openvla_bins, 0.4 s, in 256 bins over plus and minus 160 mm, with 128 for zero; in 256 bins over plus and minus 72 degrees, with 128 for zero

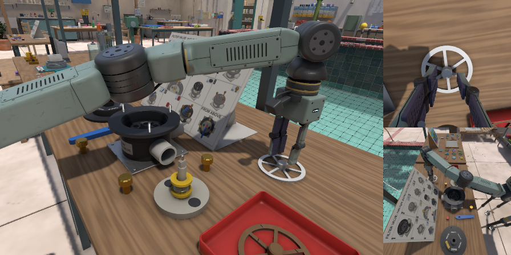R 220 57 534, -4 90 44, 47 41 -78, 35. Camera 331, 3 -89 -45

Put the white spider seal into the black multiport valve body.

128 142 135 128 129 129 37
